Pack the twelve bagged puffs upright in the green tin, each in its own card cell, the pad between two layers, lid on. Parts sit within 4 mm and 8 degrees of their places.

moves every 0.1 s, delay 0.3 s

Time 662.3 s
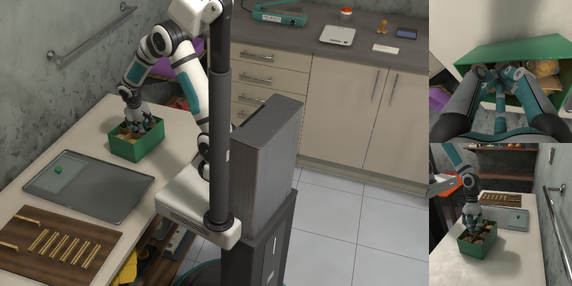C538 R425780632507595529401504513012t500486646i514495647m508511646r492511647l486496646e469647562

hold
R502497500498500502500t500496500i503499499m502503500r498503500l497499500
R502495499495500503500t500493500i507498499m504506500r496506500l493498500
R503491499491500505500t500490500i510497500m506508500r494508500l491497500
R503488499489499507500t500489500i511497500m507509500r493509500l489496500
R503487500489499507500t500491500i510497500m506508500r494508500l490497500
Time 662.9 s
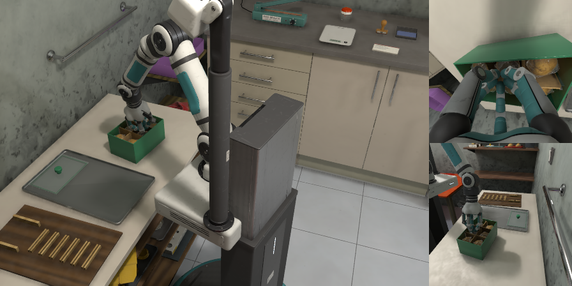C538 R425779631506596527401502513016t500484646i515495646m509512646r491513647l485495646e471647562

R502488499491499505500i506498500
R499489498494500503500
R494490496
R481492489499500500500
R468495481499500499500
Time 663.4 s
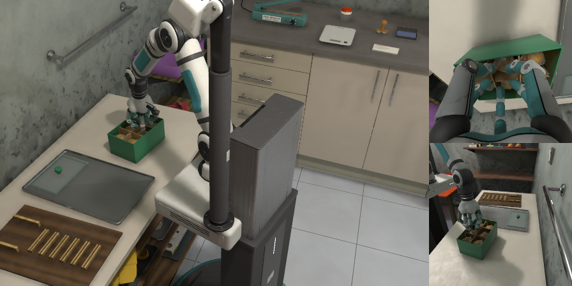C538 R426774631496599511401495512041t500471646i527491646m516523646r484523646l473491646e475645563

R459498476498500498500
R454499474498500499500
R453499473497500499500
R453499473
R453499473498500500500
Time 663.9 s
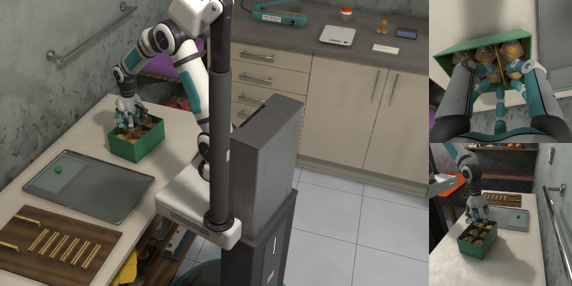C538 R410771622497600507401496512043t500470646i528491646m517524646r483524646l471491646e468647560

R453500473498500500500
R453502474498500500500
R454505474498500499500
R455510474498500499500
R455515474498500500500
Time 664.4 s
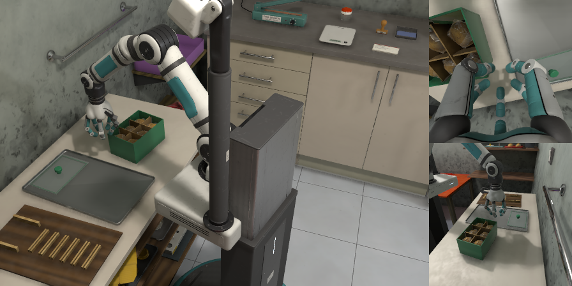C538 R387771609499600504401498513043t500470646i528491646m517524646r483524646l471491646e457653558

R457520475
R459523477499500501500
R463526479
R467526481
R477520486
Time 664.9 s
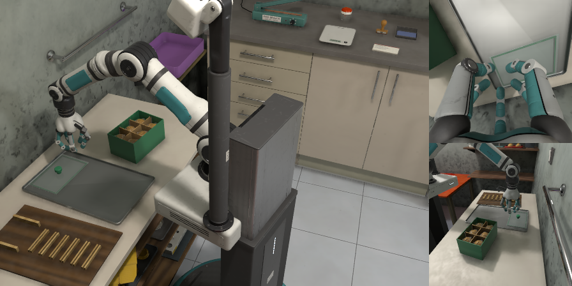C538 R359780594501600500401501513043t500470646i528491646m517524646r483524646l471491646e438670555

R487513492
R495505497
hold
hold
hold
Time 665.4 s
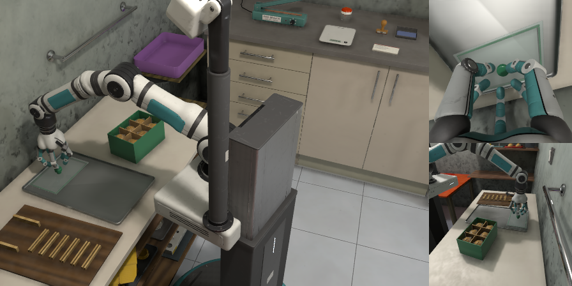C538 R345791587500600500401500513043t500470646i528491646m517524646r483524646l471491646e430682554

hold
hold
hold
R502499501
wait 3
R501505500t500503500i497501500m499498500r502498500l503500500
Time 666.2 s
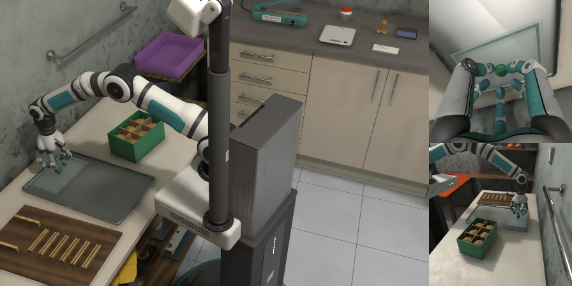C538 R345791587500600500401500513043t500470646i528491646m517524646r483524646l471491646e430682554

R502511499t500502499i498501499m499498499r502497499l503500499
R502516499t500505498i493502497m496494497r505493497l507502497
R501516499t500501500i499500500m499499500r500499500l501501500
R501515500i499500500m499500500r501499500l501500500
R501511500t500503499i496501499m498497499r503496498l504501499
R502506500t500500501i501500501m501501501r499501501l499500501
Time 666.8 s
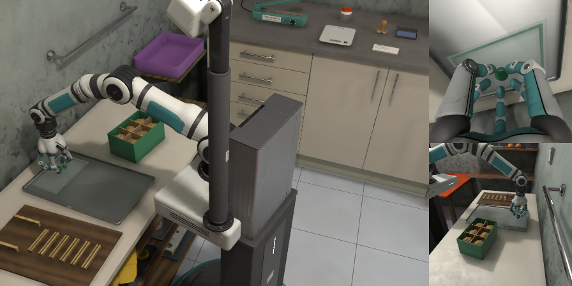C538 R345796587500600500401500513035t500474645i524492645m515520645r486520645l476492645e429685554

Rt500501500i499501500m499499500r501499500l501501500
R501499500t500498501i503499502m502502502r497503502l497499502
hold
Rt500501501i501500501m500501501r500500501l499500501
Rt500504500i496501500m498497500r503497500l504501500
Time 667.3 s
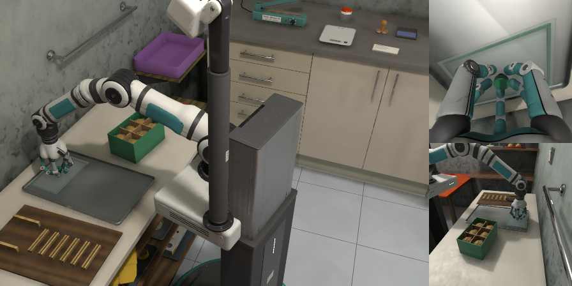C538 R346801587500600500401500513034t500474646i523493645m515520645r486519645l476493645e428687554

Rt500505500m497496500
Rt500505500i495502500m497496500r503496500l505501500
Rt500505500i495502500m497496500r502496500l504501500
Rt500505500i495502500m497496500r503496500l504502500
Rt500500499i500500499m500499500r500500499l505502500
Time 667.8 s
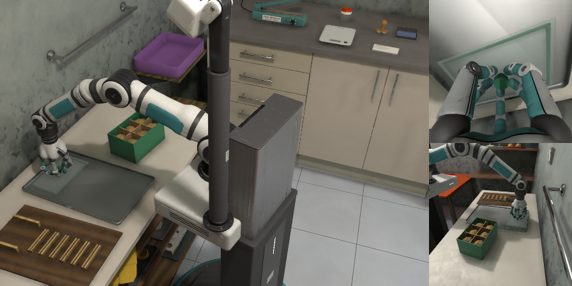C538 R345801586500600500401500513028t500479647i521493647m513518647r487517646l479493646e428687554

Rt500502499i498501499m499498499r502498499l501501499
Rt500505498i493502497m496494497r505494497l505502497
Rt500509497i488504495m493490495r507490495l509503495
Rt500510495i486505493m491489493r508489493l512504494
Rm492489493
Rl511503494
Ri488504494
hold
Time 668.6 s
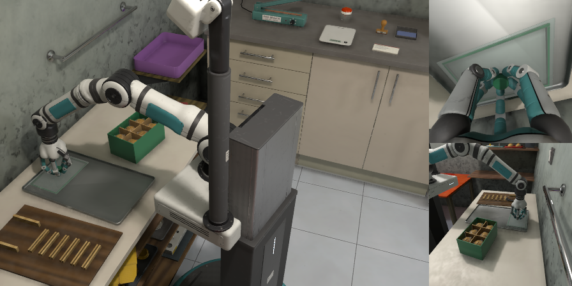C538 R345801586500600500401500513022t500482646i518494647m511516646r488515646l482494646e428687554

R501497500
R501492500
R501485500
R502475501
R503468501
R504471502
R505479503
R508483505
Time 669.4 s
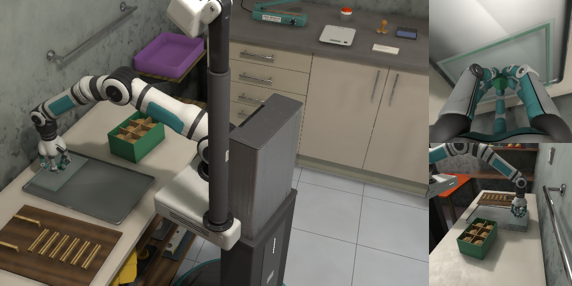C538 R345795587500600500401500513022t500482646i518494647m511516646r488515646l482494646e430684554

R511482507500501499500
R517474511
R524467515500502500500
R531465520
R537470524500502500500
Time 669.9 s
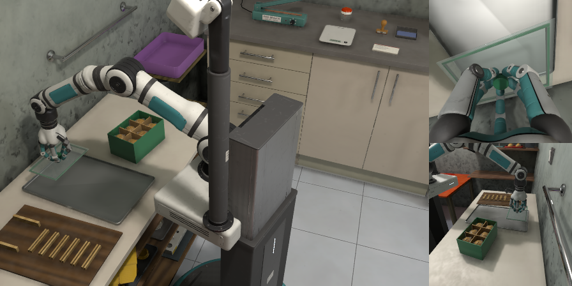C538 R349782589500600500401500513022t500482646i518494647m511516646r488515646l482494646e435673554

R540477526
R542482527500502499500
R543488528500502499500
R544492529500502500500
R545496530500502500500
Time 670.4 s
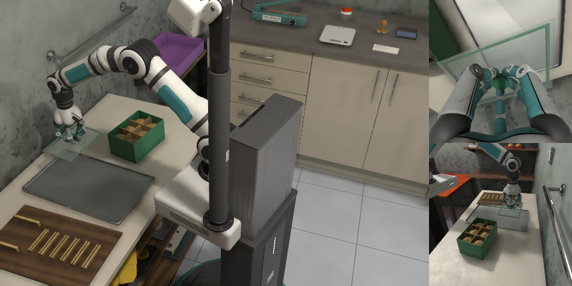C538 R367767601500600500401500516022t500482646i518494647m511516646r488515646l482494646e449658557

R545498530500502500500
R544499529500502500500
R544499529
R544498529500502499500
R544500528500502499500
